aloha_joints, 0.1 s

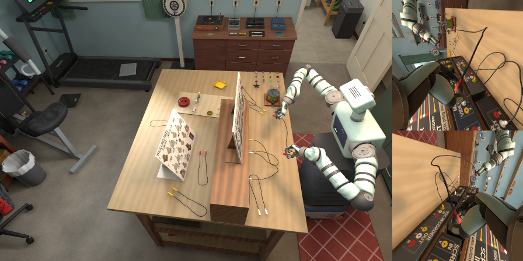R joints 77 89 -52 134 90 -45 -18, 493 -165 216, 70 0 -71, 1 100 0, 3, tips 15 27 90, 15 48 92, 6 38 53. L joints 74 86 -47 134 90 -49 -15, 493 155 216, 70 0 -72, 0 100 0, 2, tips 15 -28 90, 15 -48 92, 5 -37 53. Torso joints 173. Base. Camera 932 979 1413, 7 -65 -76, -100 -3 -6
[1.290, 1.502, -0.819, 2.331, 1.568, -0.864, -0.269, 0.03, 0.015, -0.028, 0.090, 0.015, -0.048, 0.092, 0.005, -0.037, 0.053, 1.345, 1.559, -0.904, 2.331, 1.574, -0.784, -0.311, 0.03, 0.015, 0.027, 0.090, 0.015, 0.048, 0.092, 0.006, 0.038, 0.053, 0.173, 0.000, 0.000, 0.000]

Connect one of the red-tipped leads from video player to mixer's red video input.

[1.273, 1.550, -0.800, 2.361, 1.579, -0.831, -0.281, 0.00, 0.016, -0.032, 0.089, 0.016, -0.044, 0.090, 0.005, -0.037, 0.053, 1.366, 1.559, -0.897, 2.362, 1.558, -0.813, -0.256, 0.00, 0.015, 0.032, 0.088, 0.016, 0.043, 0.089, 0.006, 0.037, 0.053, 0.173, 0.044, 0.032, 0.039]
